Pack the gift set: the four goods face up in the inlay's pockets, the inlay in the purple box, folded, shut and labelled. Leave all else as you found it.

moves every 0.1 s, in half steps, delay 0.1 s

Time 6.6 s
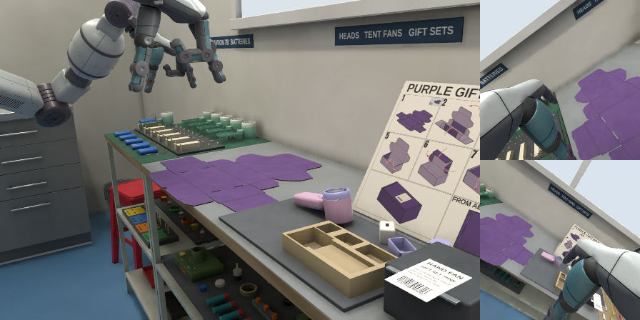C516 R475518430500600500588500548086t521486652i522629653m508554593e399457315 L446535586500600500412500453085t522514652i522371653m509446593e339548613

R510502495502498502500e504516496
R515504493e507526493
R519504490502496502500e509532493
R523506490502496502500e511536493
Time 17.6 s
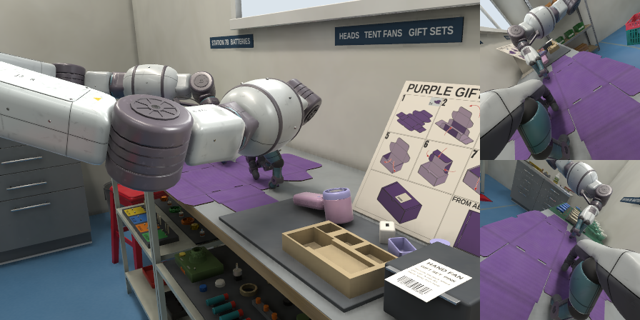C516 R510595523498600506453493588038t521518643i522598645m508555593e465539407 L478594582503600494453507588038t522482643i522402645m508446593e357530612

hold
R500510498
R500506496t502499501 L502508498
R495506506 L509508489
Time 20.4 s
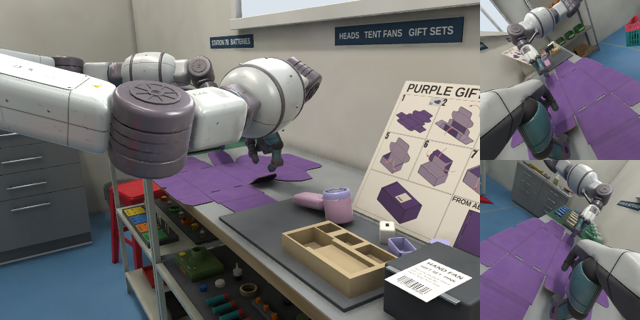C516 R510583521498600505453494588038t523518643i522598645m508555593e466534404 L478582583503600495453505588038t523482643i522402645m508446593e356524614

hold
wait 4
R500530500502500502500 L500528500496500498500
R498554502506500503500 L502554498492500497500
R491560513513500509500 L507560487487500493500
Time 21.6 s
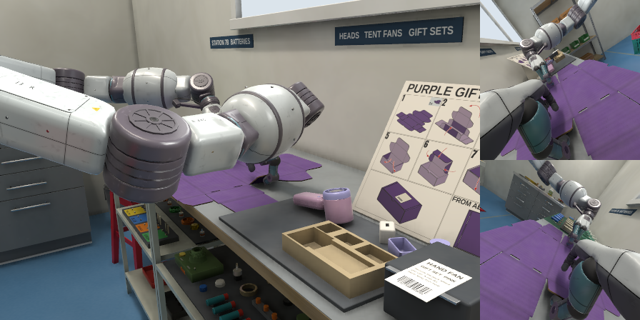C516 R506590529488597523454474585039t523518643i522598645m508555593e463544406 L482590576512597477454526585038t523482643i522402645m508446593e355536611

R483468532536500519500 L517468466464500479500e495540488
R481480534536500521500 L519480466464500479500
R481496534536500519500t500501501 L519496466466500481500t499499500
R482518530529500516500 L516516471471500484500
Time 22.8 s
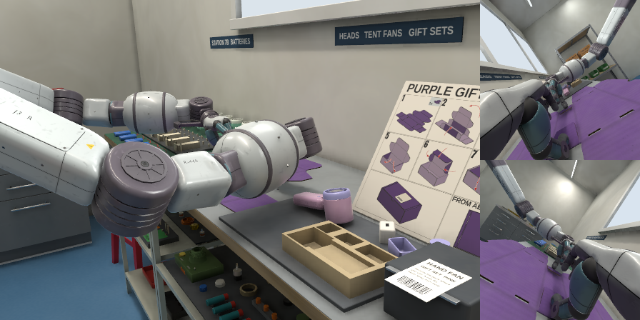C516 R499588541472580553462440571037t522520643i522598645m508555593e456559412 L486588567529580447462560570036t522480643i522402645m508446593e355552604

R497500506498500498500 L498496504502502502500t501503501
R498472504489500493500t501497501e517468491 L502468500513500507500e502460522
R498442502477500488500e533438485 L502436500523500514500t500504500e503428536
R505424488471500484500t501498500 L493424513532500517500t500502500e503412540
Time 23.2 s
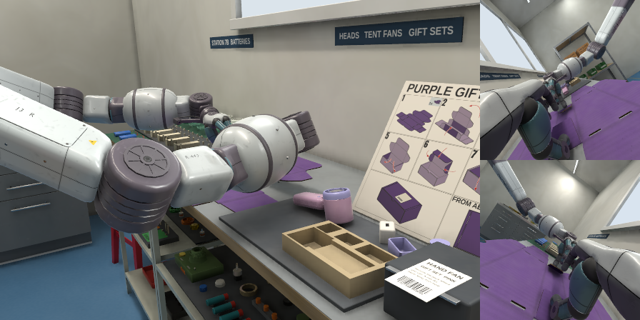C516 R499585543474583549461445573039t522518644i522598645m508555593e457557412 L486585568526583451461555573038t523482644i522402645m508446593e354550605

R510438471468500483500t500500499 L482438524534500519500t500500499e501418532
R521456460468500483500 L477456538532500517500e496424528
R523466460468500483500 L479466540530500518500t500499500
R518482472479500490500 L486482529519500512500
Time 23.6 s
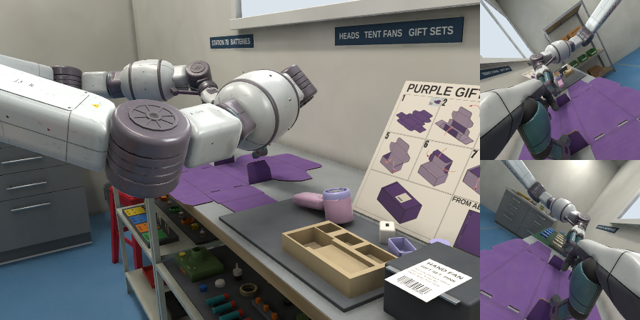C516 R503574535486595527455470584039t522517643i522598645m508555593e465539407 L481573575514595474455530584039t523483643i522402645m508446593e354530614

L495490512
R502500498498500500500
hold
hold
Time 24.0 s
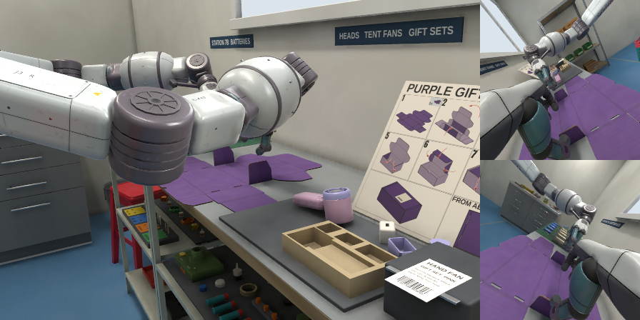C516 R504572533488597523455474585039t522517643i522598645m508555593e466537407 L481572577512597477454526585039t523483644i522402645m508446593e354528614

hold
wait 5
L500502500
hold
hold
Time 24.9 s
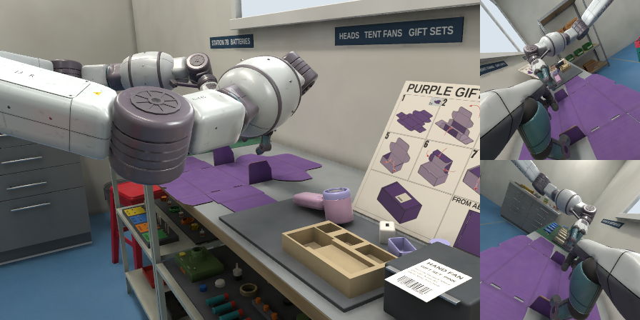C516 R504572533488597523455474585039t522517643i522598645m508555593e466537407 L481572577512597477454526585039t523483644i522402645m508446593e355528614

hold
R497534490485500493500
R495568484475500486500
R489598491473500484500e499504506
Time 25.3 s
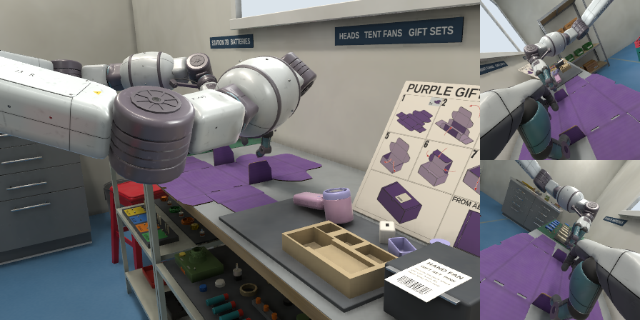C516 R503576532491598517454480587039t522517643i522598645m508555593e466536407 L481572577512597477454526585039t523483644i522402645m508446593e355528614

R486600503481500490500e495516512 L502500500
R485570515e495516516
R486532521498500498500
R488502523
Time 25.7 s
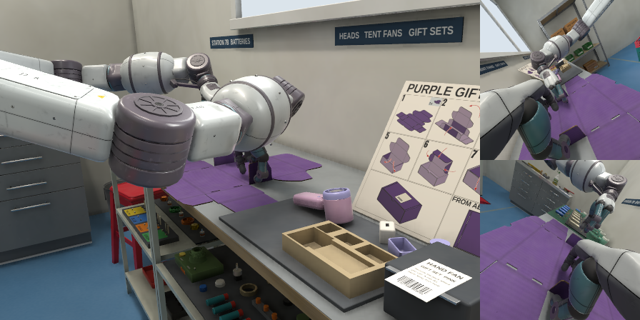C516 R501593533497600507453493588039t522517643i522598645m508555593e465539410 L481573577512597477454526585039t523483644i522402645m508446593e355528614

R488500521
R491500513
R498496502
R510466481502500502500t500501501
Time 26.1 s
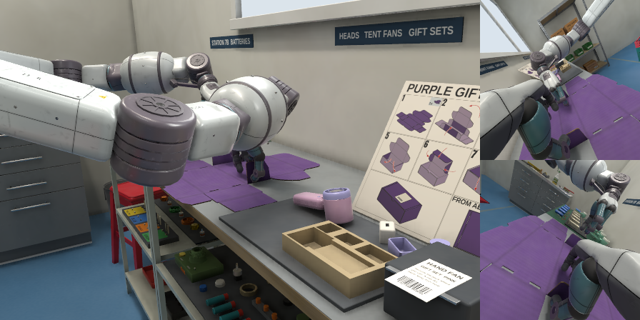C516 R499593536497600506453493588039t522517643i522598645m508555593e465539412 L481572577512597477454526585039t523483644i522402645m508446593e355528614

R521432464504500504500 L498500500
R520410454506500503500t500501500e508466455 L494500500502500500500
R508416453506500503500e506468451 L484500503
R495444444 L457504516506500503500
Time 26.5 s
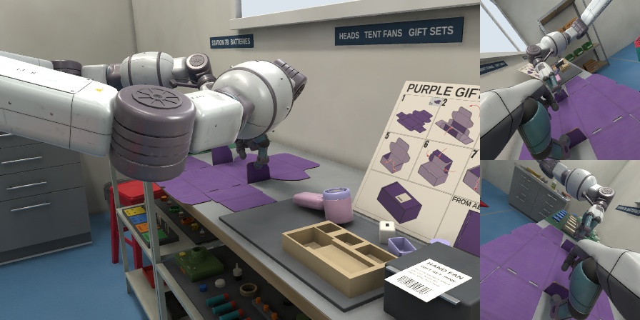C516 R502578528495599510453489588038t522518643i522598645m508555593e466534404 L480573577512597478454525585039t523483644i522402645m508446593e354528615

R486474433504500502500 L428508526510500505500
R482498423 L408512534513500507500
R483506419 L405512534513500507500e418484533
R491520416498500502500 L409522542511500509500e424482528
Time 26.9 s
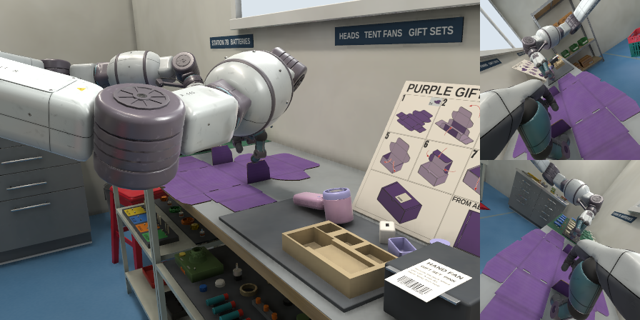C516 R500575516495599512454487588038t522518643i522598645m508555593e464534393 L466574583509598485454518587039t523483644i522402645m508446593e343526619

R499534414494500500500 L416534547511502509500e432488522
R505546413492500499500 L424548552509502507500e437498515
R507546419490498497500 L434548552508500505500e443502511
R505534445 L457534536506500505500e466500507
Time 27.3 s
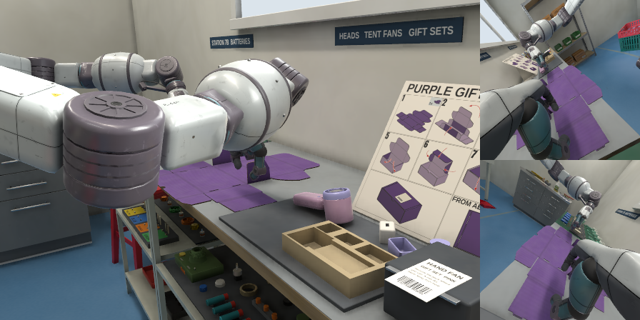C516 R499583496497600508454491588038t522518643i522598645m508555593e459534375 L448583594505600493453509588039t523483644i522402645m508446593e326524625

L483512513
R500502498
hold
hold
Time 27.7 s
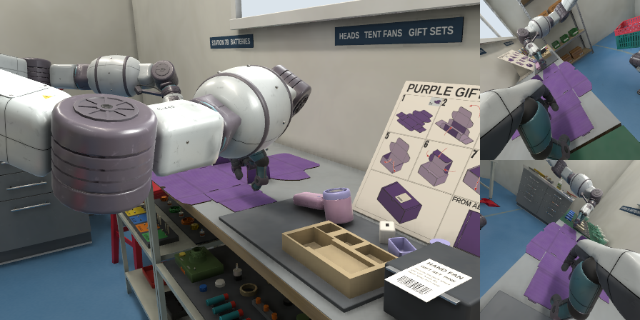C516 R500584493497600507453493588038t522518643i522598645m508555593e458534374 L446584596503600494453507588039t523483644i522402645m508446593e324524625

R500500500
hold
hold
L500500500
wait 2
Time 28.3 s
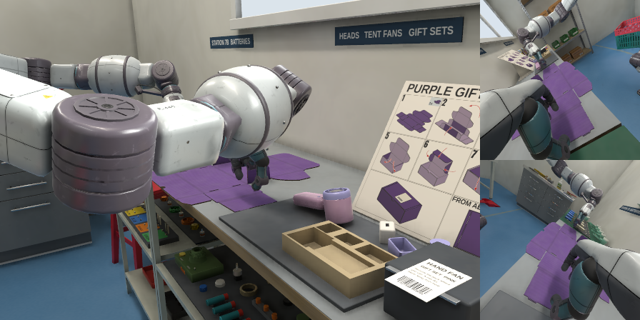C516 R500584493497600507453493588038t522518643i522598645m508555593e459534374 L446584596503600494453507588039t523483644i522402645m508446593e324524625

R502530496 L501530494
R503558494e494514499 L503558490
R501564494 L503564490
R502538500 L504540496
R495518508 L505518490
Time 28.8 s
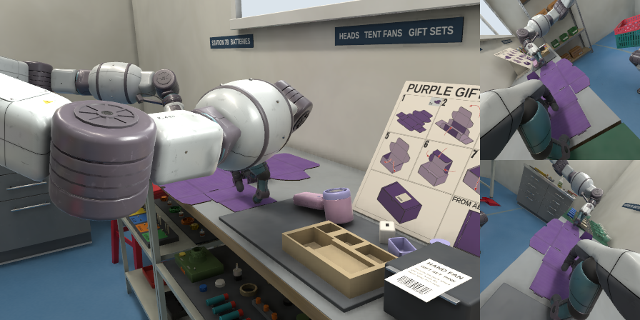C516 R500593492496600506453493588038t522518643i522598645m508555593e458536374 L446593594503600494453507588039t523483644i522402645m508446593e325528624

R489506515498500498500 L507506483502500500500
R490498519487500491500t500499501 L510498479513500507500
R490488521475500486500t501500500 L510488481523500514500t500498499
R488472523473500486500t501502499 L512472479525500514500e538458501
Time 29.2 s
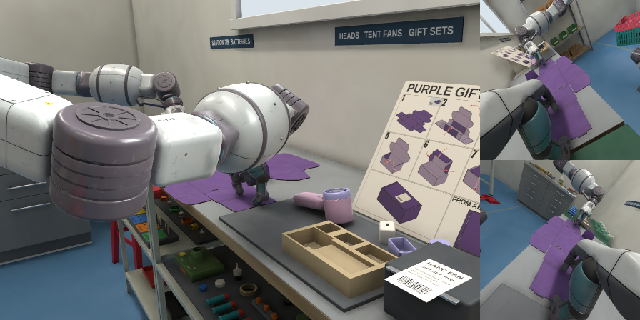C516 R499594494499600503453497588041t522516644i522598645m508555593e458537376 L447594593501600498453502588041t522485644i522402645m508446593e327528624

R486460525481500490500t500504498 L512460475521500510500t499495498
R482454528t499507498 L514454471t499493498
R480456530500500500500 L515456467500500500500t499492497
R481462534508500505500t499509497 L519462464490500495500t500491497
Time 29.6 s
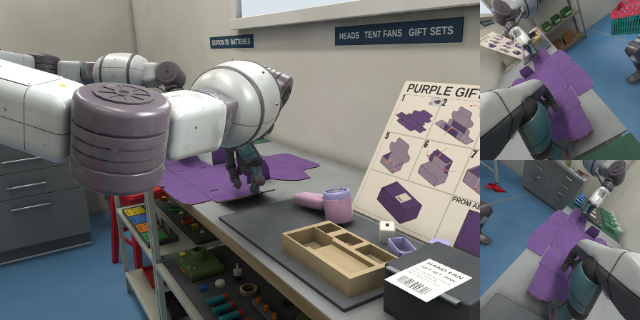C516 R497586497507599489454513588044t523512645i522598645m508555593e462531382 L449586589494599513453486587044t522488645i522402645m508446593e334520624

R481468536515500509500t500511497 L519468464483500493500t500490496
R478472530519498510500t499512496e498504494 L513474465479502492500t500489496
R474476522521498512500 L505476467477502490500t500490496
R458478500519498512500t501508497 L475478464479500490500t501493498e455506510
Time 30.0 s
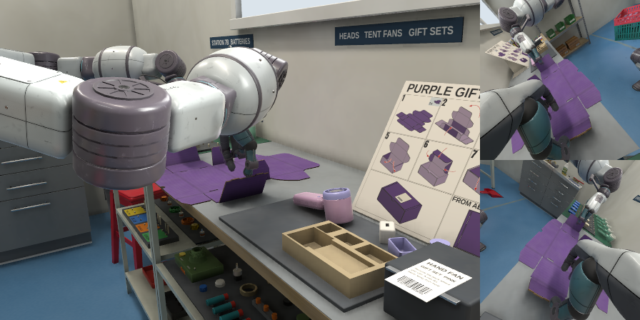C516 R494579502504600496453506588039t521517644i522598645m508555593e463530382 L451578584498600505453494588038t521482643i522402645m508446593e334520624

R434478477515500511500t502503498 L444476458483500491500e431500516
R409482469511500507500t502498501 L423480440490500495500t501503502e427498514
R394498477t501495502 L425498424t501506502e441502509
R414534503t500494503 L457534423t500506502e472510502
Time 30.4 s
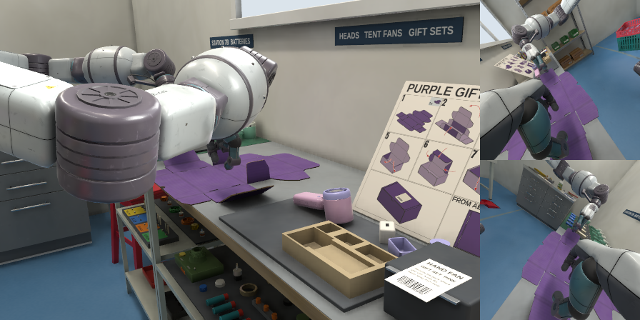C516 R482575501498600506453494588032t522524641i522598645m508555593e459531372 L443574575503600495453506588032t522476641i522402645m508446593e323521626

R442564525 L491564437
R474554526 L507556463
R493522513 L507524487
R500498500
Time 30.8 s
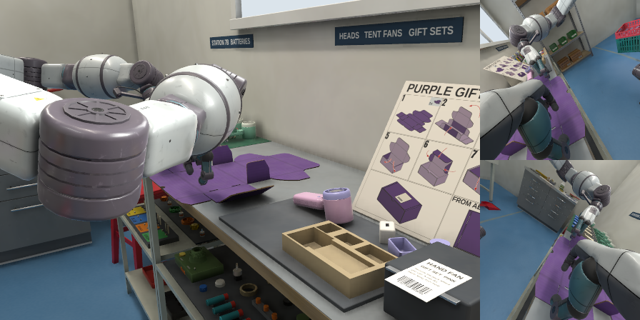C516 R469583503497600506453493588038t522518644i522598645m508555593e457535370 L438583562503600494453506588038t522482643i522402645m508446593e321524626

hold
hold
hold
hold
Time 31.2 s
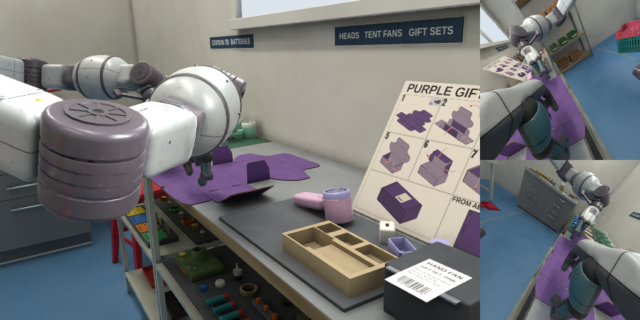C516 R469583503497600507453493588038t522518644i522598645m508555593e457535370 L438583562503600494453507588038t522482643i522402645m508446593e321524626

R504502500 L502502502
R502502500 L500502502
R502502500
hold
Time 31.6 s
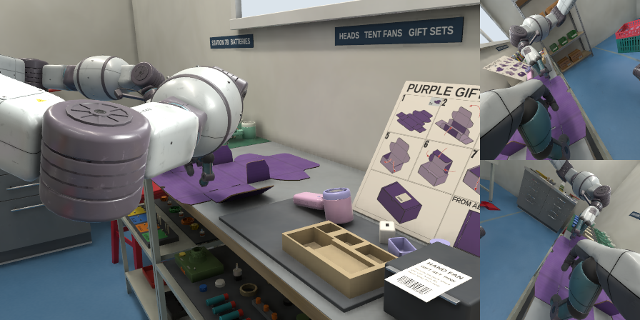C516 R469583503497600507453493588038t522518644i522598645m508555593e457535371 L438583562503600494453507588038t522482643i522402645m508446593e321524626

hold
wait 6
L498498498
hold
hold
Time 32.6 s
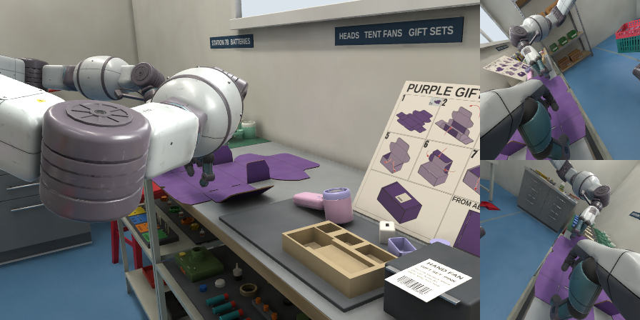C516 R469584503497600507453493588038t522518644i522598645m508555593e457535371 L438583562503600494453507588038t522482643i522402645m508446593e321524626

hold
R500534500 L500534500
R500566500 L500566500
R498572500e492522501 L500572500
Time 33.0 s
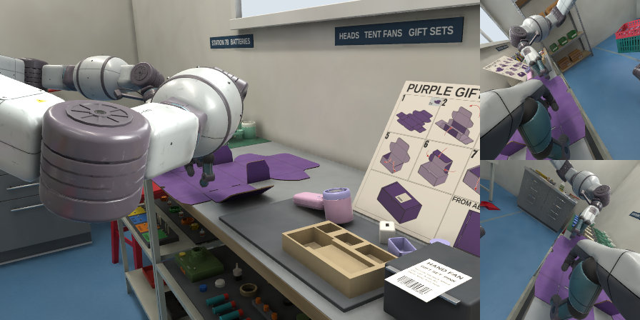C516 R470585503497600507453493588038t522518644i522598645m508555593e456536371 L438584562503600494453507588038t522482643i522402645m508446593e321525626

R500544504 L504542498
R493518513 L507518487
R486510521498500498500 L510506477502500500500e518496499
R486504525487500493500 L514500477513500507500e538482499
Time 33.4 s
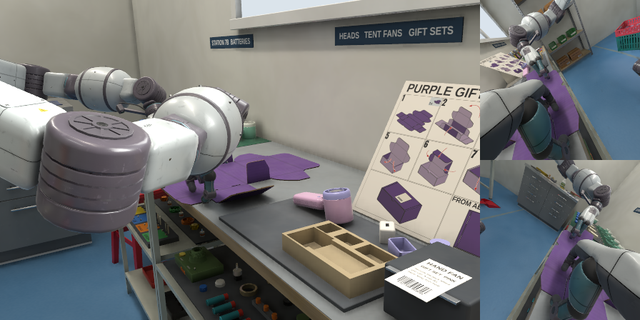C516 R469594504498600506453494588041t522516643i522598645m508555593e456539373 L438594561503600494453507588040t521484643i522402645m508446593e323529624

R490496521475500488500t501503500 L513492483525500514500t501498501
R488482523475500486500 L514478479527500516500t501496500
R486470525481500490500t500507499 L514466475521500510500t500494499
R481462532t499508498 L515460469508500503500
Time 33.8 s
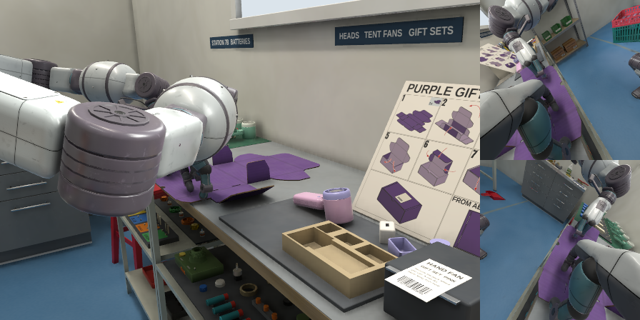C516 R468593507504600493453508588043t523512645i523598645m508555593e460536379 L440593559496600508453491588043t523487645i523402645m508446593e330525624

R479460534502500502500t499510497 L517460464496500498500t498490497
R477466536513500507500t498512496 L519466462488502495500t498489497
R481474532517500511500t499514495 L515474469481502492500t499488496
R497480506517498511500t499514494e492502475 L502480496481502492500t499488496
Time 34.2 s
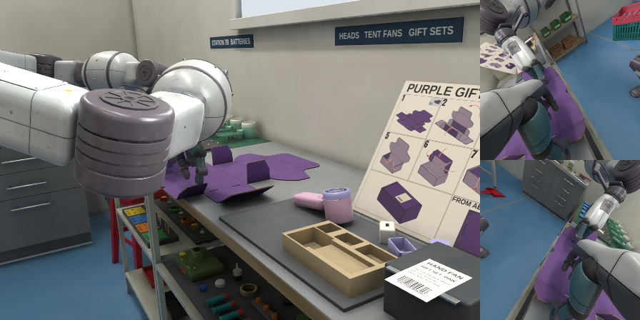C516 R464583512505600493454509588044t522512645i522598645m508555593e462534384 L443583553496600509453490588042t522486645i522402645m508446593e336522623

R514488475517498511500t500511495 L484486529481500492500t499491496
R533502443515500511500 L469500559483500493500
R536514429513500509500t501496502 L459512568487500493500t501504501e421504515
R526516446508500505500t501493503 L470516549t501507502
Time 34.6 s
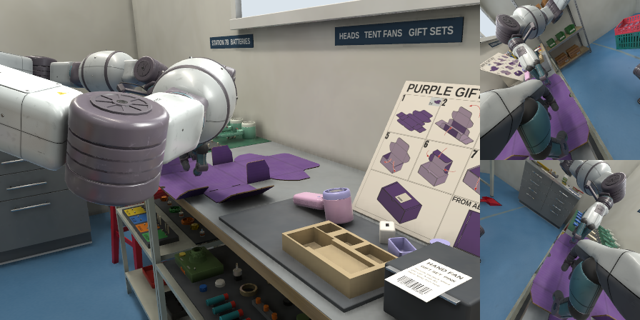C516 R467581509500600501453499588031t522525640i522598645m508555593e460534377 L441581557501600499453501588031t521475641i522402645m508446593e327523625

Rt500493503
L502502502498500500500t500503501
L502502502
hold
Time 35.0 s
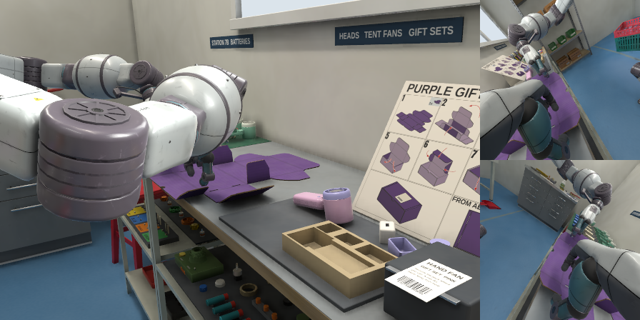C516 R470583502498600505453494588038t522518643i522598645m508555593e457535370 L437583563503600495453505588038t522482643i522402645m508446593e321524626

hold
hold
hold
R500500500
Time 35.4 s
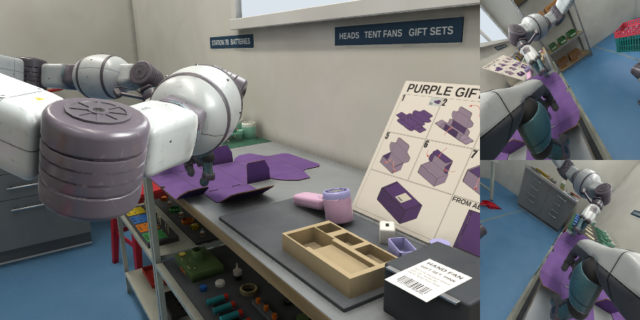C516 R470583502498600505453495588038t522518643i522598645m508555593e457535370 L437583564503600495453505588038t522482643i522402645m508446593e320523626

R498498498
hold
hold
hold
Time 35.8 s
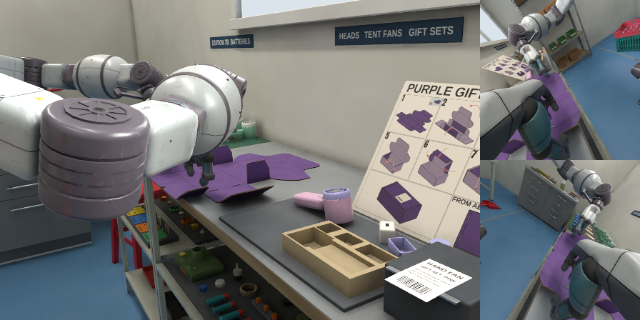C516 R470583502498600505453495588038t522518643i522598645m508555593e457535370 L437583564503600495453505588038t522482643i522402645m508446593e321523626

hold
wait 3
R500530500504500502500 L500528500496500498500
R498554504508500503500 L502554498492500497500
R491558515513500507500 L507558487487500493500
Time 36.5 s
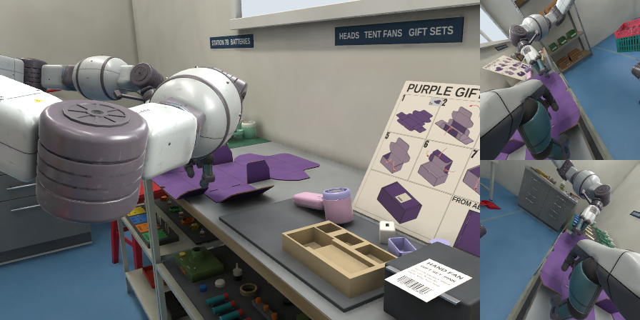C516 R469588502496600507453492588038t522518643i522598645m508555593e455538369 L437588563503600493453508588038t522482643i522402645m508446593e320526626

R488530529519500510500 L516532475483500489500
R481502536525500514500e488528501 L519502464475500486500
R477482536529500516500e488526497 L521480462470500482500
R479468534534500517500 L519468464466500481500
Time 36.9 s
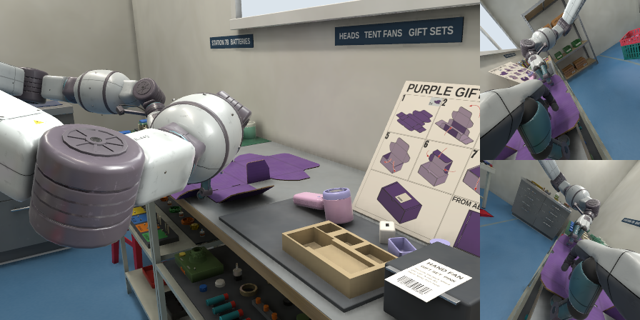C516 R466591508489597520454477586038t522518643i522598645m508555593e453543370 L441591558510597480454523586038t522482643i522402645m508446593e319532624

R481470532536500519500 L517468466464500479500
R483478534538500521500 L517478466462500479500e489548485
R483494534536500519500 L519494466464500481500
R484518529527500516500t501501500 L518518470471500484500
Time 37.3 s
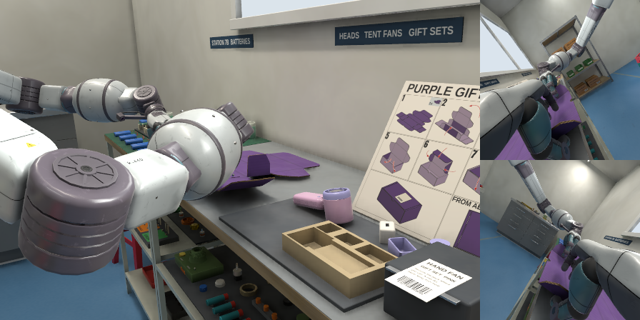C516 R462585516478587543459452577040t522516643i522598645m508555593e450550369 L444585550523588457459548577039t522483643i522402645m508446593e317540622

R488532523521500512500t501502500 L512532477479500490500
R493528513 L507528487489500493500t500499501
R497506506502500502500 L503506494498500498500
R498464502487500493500e524456498 L500466496513500507500
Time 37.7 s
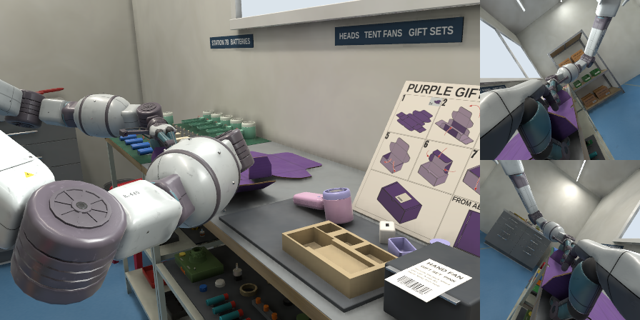C516 R460589520472580553462440570038t523518643i522598645m508555593e445561372 L447589546528580447463560571039t522483643i522402645m508446593e316550618

R498434498477500484500e544420496 L498434498527500512500
R502426482474502476500 L487424511535498509500t500498499
R505448463476504472500 L472448524537498507500
R510464451479504468500t499500500 L463464535538496503500
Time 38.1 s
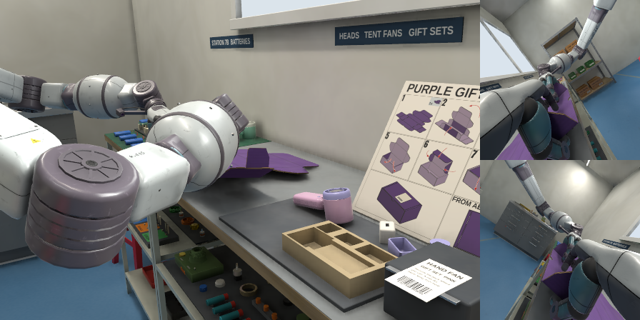C516 R461578516484590540456458579038t523518643i522598645m508555593e452545369 L444577549524591465459542581038t522482643i522402645m508446593e317535624

R511470445481504465500 L459470540538496499500e464428523
R511474443481504467500 L457474542538496497500
R511474445481504469500 L461474539536498497500
R507484465488502479500 L476484524524498498500t500501500
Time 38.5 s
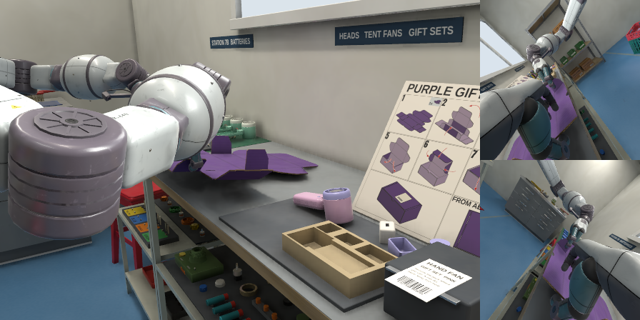C516 R464573506504596529452476584038t522518643i522598645m508555593e452536362 L438573557526596487457523587037t522481643i522402645m508446593e311525627

L491494511
R502502500
R504502502
hold
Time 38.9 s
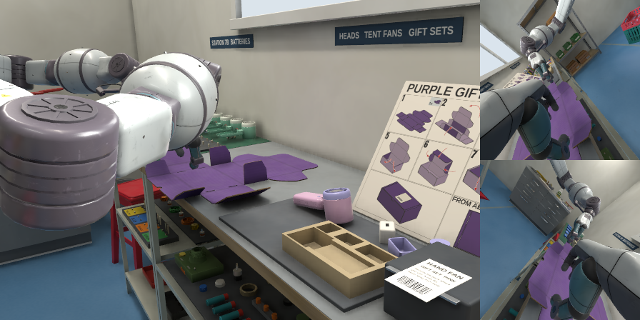C516 R465572503511596525451483585038t522518643i522598645m508555593e452532359 L436571559527596494457517588038t522482643i522402645m508446593e308521628

hold
hold
hold
hold
R500500500 Lt500501501i500499501m500500501
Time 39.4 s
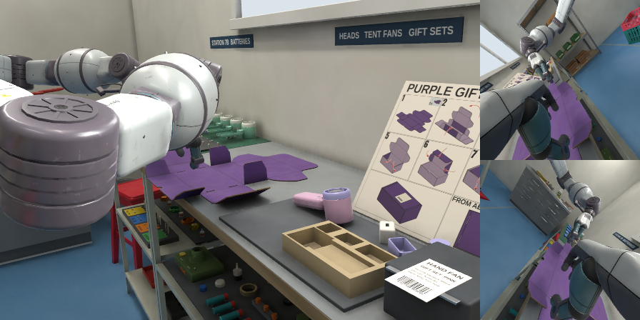C516 R465572503511596525451483585038t522518643i522598645m508555593e452532359 L435571559527596494457517588038t522482643i522402645m508446593e308521628

Lt501507505i501491506m500499514
Lt501517509i503480510m498486539
Lt499525508i504475507m497451556
Lt494523504i506480503m498434547
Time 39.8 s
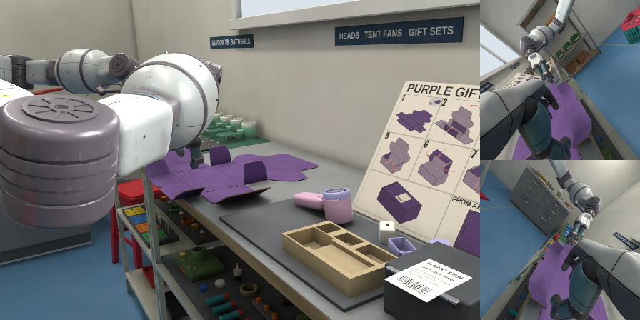C516 R465572503511596525451483585038t522518643i522598645m508555593e452532359 L436571559527596494457517588051t523490648i523391651m508445609e308521628

Lt500514501i505490500m500445523
Lt501506500i503495500m501471504
Lt502503500m500484499
hold
